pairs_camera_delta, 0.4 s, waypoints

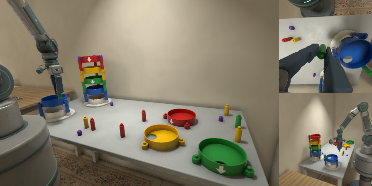R -458 -8 871, 8 96 28, -71 -14 69, 20. Base. Camera 397, -6 -96 -28

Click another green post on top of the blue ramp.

position x=-136 y=-6 z=+49 rotation rx=+0.2 ry=+1.0 rz=+1.4 grip=-20 | base forward=+0 left=+0 turn_left=+0.0
